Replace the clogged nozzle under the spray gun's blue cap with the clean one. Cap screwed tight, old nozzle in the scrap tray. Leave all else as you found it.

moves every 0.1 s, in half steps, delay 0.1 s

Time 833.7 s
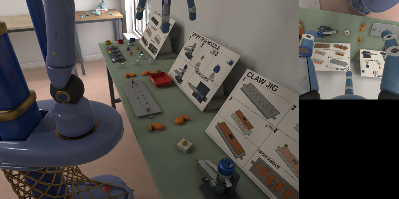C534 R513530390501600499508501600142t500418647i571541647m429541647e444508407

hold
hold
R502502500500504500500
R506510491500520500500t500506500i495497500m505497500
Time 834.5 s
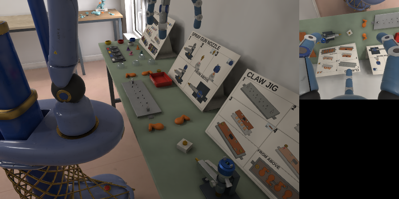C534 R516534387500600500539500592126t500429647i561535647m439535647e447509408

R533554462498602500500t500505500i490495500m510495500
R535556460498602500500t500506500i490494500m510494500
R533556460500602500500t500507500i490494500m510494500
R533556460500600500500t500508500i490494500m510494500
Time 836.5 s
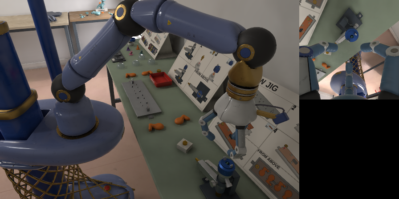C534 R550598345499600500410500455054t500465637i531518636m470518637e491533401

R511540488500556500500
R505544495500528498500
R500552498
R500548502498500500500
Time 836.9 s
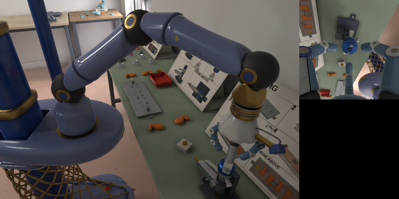C534 R553608342500600501400500498055t500465637i531518636m470518637e496538400

R500536502
R500520500500500500500
hold
hold
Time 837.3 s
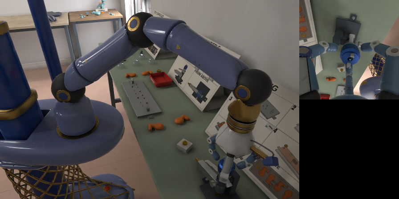C534 R553616342500600500400500498055t500465637i531518636m470518637e497540401

hold
hold
R498502500t500502498i497498497m502499497
R496504501t500505496i495497496m504498496
Rm504498497
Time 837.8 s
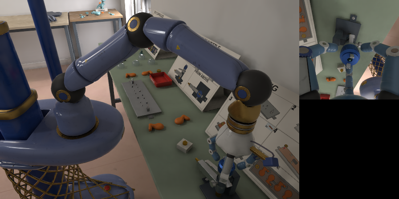C534 R553616342500600500400500498053t500466636i530517636m470517636e497540401

Ri496498499m504498499
R500500500500498500500i495498499
Rt500501500i495497500m505497500
R498500500500496500500t500502500i499500500m505497500
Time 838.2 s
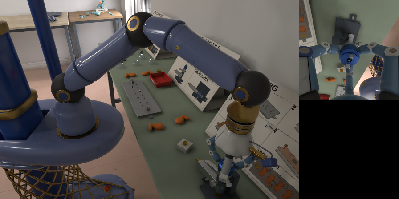C534 R553617342500600500400500498043t500470633i525515633m475515633e497540401

R500500500500488500500i501500500m505497500
R500500500500462500500t500505500m500500499
R500500500500434500500t500506499
R500500498500410500500t500501499i498499499m503499499
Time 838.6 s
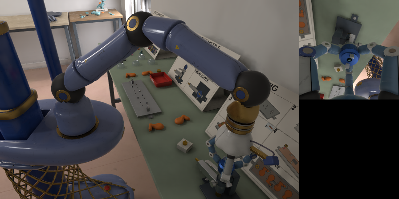C534 R552617343500600500401500484039t500472633i525515633m478512633e497539400

R498498500500396500500t500507495i488493493m514493493e490490488
R498498500500392498500t500513492i479488486m523488485
R500498500500392498500t500519488i475485480m528486478
R500498498500390500500t500519489i477481481m529491479
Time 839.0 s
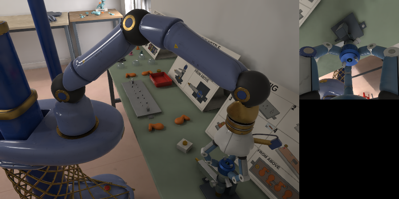C534 R552617343500600500438500422036t500474632i522517632m477508632e494537398

R502498500500388500500t500518489i479477481m530495479
R502496500502388500500i481476481m531496479
R502498500502388498500m531496479
R504498503502390498500m530496479
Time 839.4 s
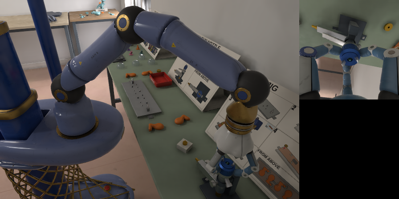C534 R552617342500600500516500401036t500475632i522519632m477506633e491535393

R505498503500390500500
R505498505500388500500
R505498507502388500500
R504498509502390500500i477477479m528496479
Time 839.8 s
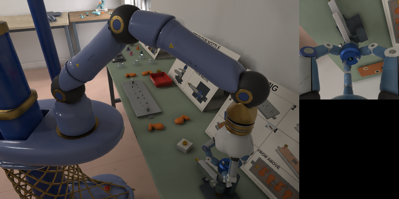C534 R552617341500600500584499445036t500475632i524518633m479508633e488533389

R502498511500390500500
R500498510500390500500
R499498512502390500500e494498491
R498498512502390500500i477476479m529496479
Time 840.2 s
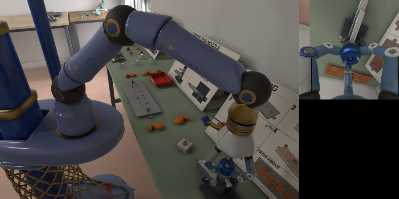C534 R553617341500600500597500525036t500475632i524518633m479508633e486533384

R496498511500390500500
R494498511500390500500i474481480m525489479
R492498511500390500500
R492498509502390500500
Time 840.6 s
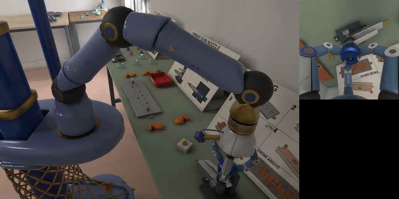C534 R554617341500600500546500589036t500475632i524518633m479508633e484533381

R493498505502392500500
R493498503502402500500t500519488i477481481m528492479
R493498503500422500500
R494498501500456500500
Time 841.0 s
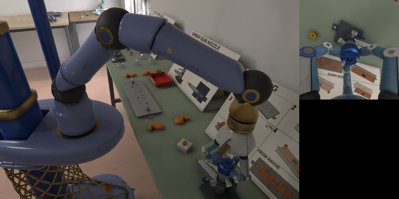C534 R553616342500600500469500595036t500474632i522518633m477506633e482533377

R494498501500484500500
hold
hold
R498498500500500500500i477480480m528493478
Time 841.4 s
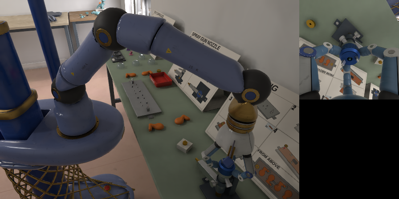C534 R553616343501600499450501586036t500474633i522518633m478506633e481533376

hold
hold
hold
R500500500500500500500
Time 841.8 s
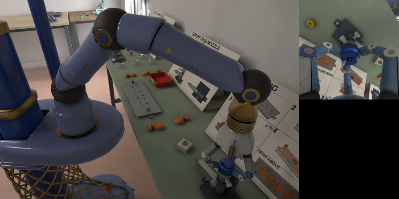C534 R553616343500600499449501586036t500474633i523518633m478506633e481533376

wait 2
R498498500
Rt500518489i476481481m526492480
R496498499500502500500t500509495i488490493m514496492
R494498499502506500500t500499500i499500500m501500500
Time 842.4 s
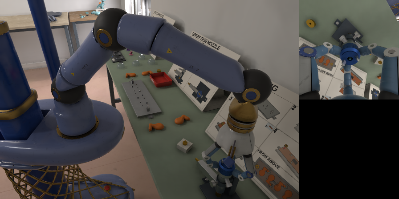C534 R553616343500600499449501586036t500474633i523517633m479507633e482533376

R492498498502510500500i501501500m499501500
R492498498500514500500t500498500i502501500m498501500
R496498499500540500500t500498500i503501500m499502500
R498500500500578500500t500498499i503502500m499502499
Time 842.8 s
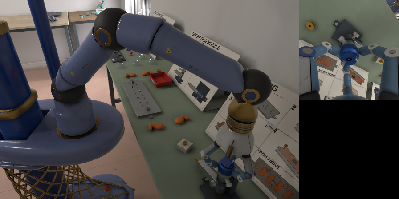C534 R553616342500600500455500589040t500471633i524518633m476507634e481532376

R498500500500602500500t500496500i504501502m495506499
R498500500500606500500t500497500i502498499m495507498
R500500500500608502500t500499500m497507499
R502500500500608502500i500498499m500503500
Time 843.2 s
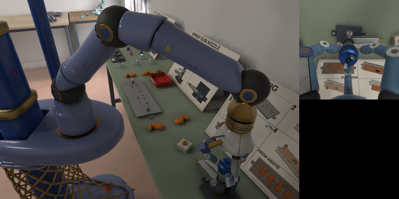C534 R552616342500600500522500598049t500468633i528519634m472513633e483532380

R500500500500608500500i500499500
R500498500498606500500m501499500
R500498500500606500500
R500500500500606500500m501500500
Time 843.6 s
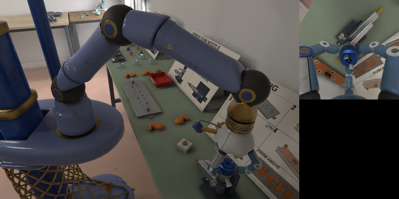C534 R552616342500600500586500551049t500468633i528516633m472516633e485532384

R498500500500606502500m501500500
R500500502500608502500
R502500500500606500500
R500500498500606500500
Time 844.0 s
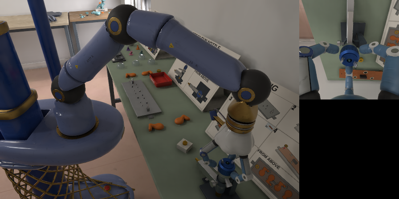C534 R552616343500600500596500472048t500468632i528516633m472516632e488533387

R498500500500608500500
R500500502498608500500
R500500500498608502500
R500500500500606502500e518512522
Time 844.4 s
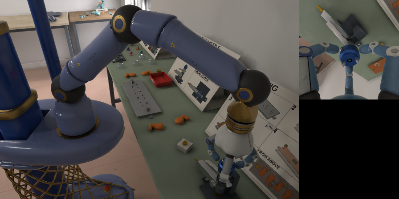C534 R552616343500600500546500411048t500468632i528516633m472516632e490534391

R500500500500608500500
R500500500500606500500
R498500500500608500500
R500500500498608500500
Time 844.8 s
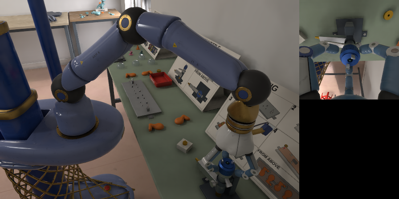C534 R552616343500600500467500406048t500468632i528516633m472516632e493536396

R500500500498606502500
R500500500500606500500
R500500500500608500500
R500500500500608502500
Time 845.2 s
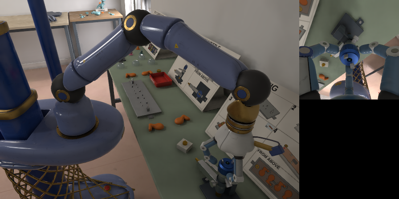C534 R553617343500600500409500460048t500468632i528516633m472516632e496538399

R500500500500600502500
R500500500500586500500
R500498500500558500500
R500500500500524500500
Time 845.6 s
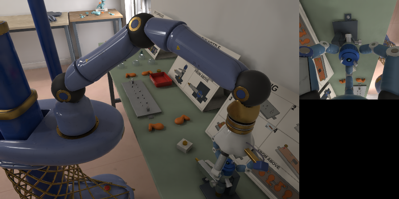C534 R552616343500600500405500532048t500468632i528516633m472516632e498541402

hold
R500500500500500500500
hold
hold
Rt500504500i496497500m504498500
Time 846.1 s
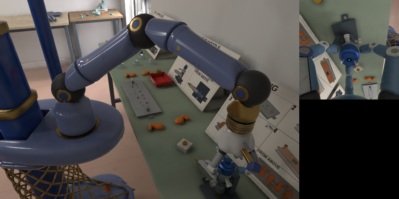C534 R553617343500600500410500543048t500468632i528516633m472516632e499541403

hold
Ri496497500m504498500
Rt500502500i495497500m504497500
R500500500500496500500t500506500i500500499m504497500
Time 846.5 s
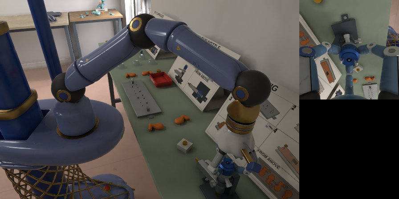C534 R553617342500600500410500543040t500472633i524514633m476514632e499541403

R500500500500494500500t500501500i499500499m500499500
R500500500500474500500t500508496i488493493m510494494e502502502
R498500500500446500500t500513492i480488487m517490488
R500500500500422500500t500514492i481488487m519490487
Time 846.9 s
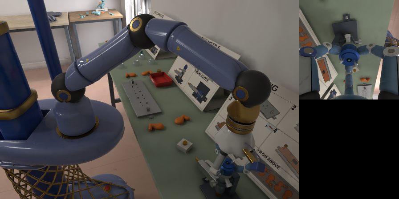C534 R552617342500600500404500528036t500474632i522514632m478512632e499541403

R500498500500404500500t500515492i481488487m519491487
R500498502500396500500t500516491i479486485m522490485
R500498502500396498500t500518490i477485483m524488483
R500498502500394498500t500519488i476484481m525488481
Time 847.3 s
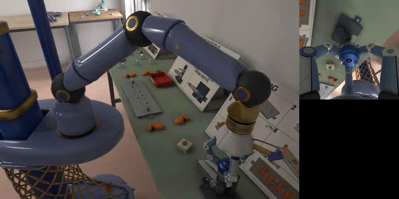C534 R552617342500600500409500458035t500474632i522514632m478512632e496539400

R500498502500392500500
R500498502500394500500
R500498502500394500500
R500498502502394500500
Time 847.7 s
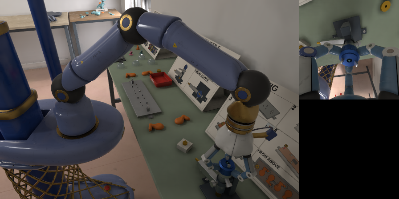C534 R552617342500600500468500405035t500475632i522514632m478512632e493536396

R500498502502394500500
R500498502500394500500
R500498502500394500500
R500498502502394500500
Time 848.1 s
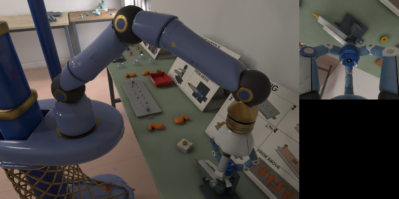C534 R552617342500600499546499411035t500475632i522514632m478512632e490534392

R500498502502394500500
R500498502502394500500i477483482m526488481
R499496504502394500500
R499496504502396500500e492496488
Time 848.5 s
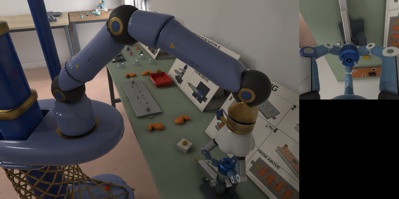C534 R553616342500600500596500472035t500475632i522514632m478512632e488533388

R499498504502394500500
R499496504500392500500
R499496504502394498500
R497496504502396500500
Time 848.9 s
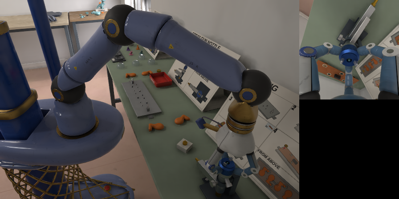C534 R553616342500600499587500550035t500475632i522514632m478512632e486532384

R497496504500396500500i477483482m526490481
R497496504502394500500
R497496504502394500500
R497496504500394500500
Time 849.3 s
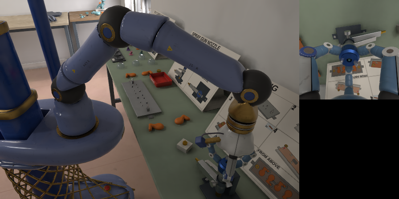C534 R553616342500600500524500597035t500474632i522514632m478512632e483532380

R497496504500394500500
R497496504502404500500
R498496502502416500500
R498496502502442500500
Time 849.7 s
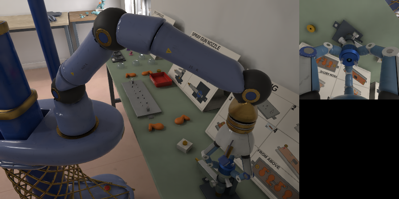C534 R553616342500600500451500587035t500474632i522514632m478512632e481532376

R498496502500476500500
hold
R498496502500500500500
Rt500519487i477482481m526490481
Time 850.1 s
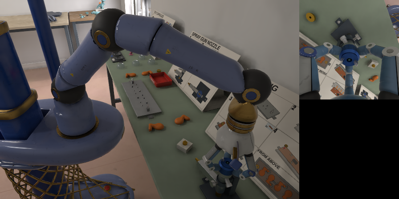C534 R553616342500600499436500576035t500474632i522514632m478512632e481533375

R500498500500500500500
hold
hold
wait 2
R498498502500502500500t500511493i486489491m516494491
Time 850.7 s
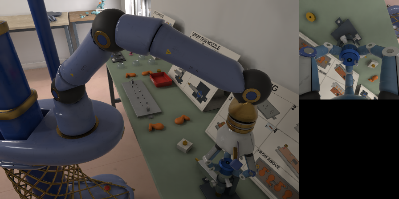C534 R553616342500600499435500576035t500475632i522514632m479512632e481533375

R498498502502506500500t500501500i498499500m502499500
R498498502502510500500t500499500i500501500m499500500
R498498502500520500500t500499500i500501500m499501500
R498498502500552500500t500499499i501501499m499501499
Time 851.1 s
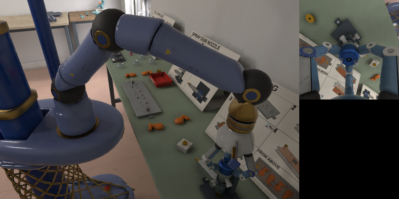C534 R553616342500600500440500580038t500472633i524514633m477513633e481533375

R498500500500586500500t500498499i502502499m498501499
R500500500498602500500t500496500i504503500m495502500
R500498500498604500500i503502500m495502500
R500498500500602500500t500498500
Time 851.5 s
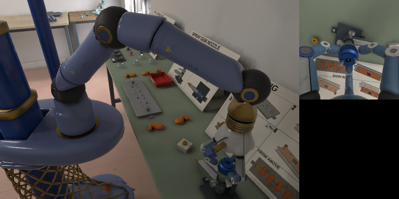C534 R552616342500600500500500600045t500469633i527516633m474515632e482532378

R500500500500602500500m499501501
R500500500500604502500
R500500500500602502500t500501500m501500500
R500500500500604500500
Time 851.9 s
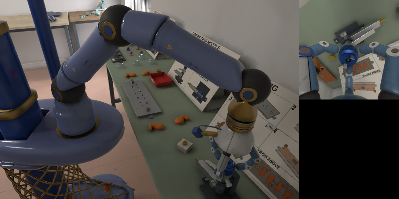C534 R552616342500600500570500571048t500468632i528516633m472516633e484532381

R500500500498604500500
R500500500498604500500
R500500500500602500500
R500498500500602500500
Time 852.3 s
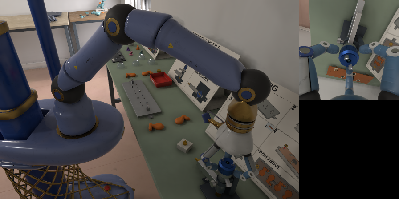C534 R552616342500600500600500501048t500468633i528516633m472516632e486532385

R500498500500602500500
R500500500500604500500
R500502500500604500500
R500500500500604502500
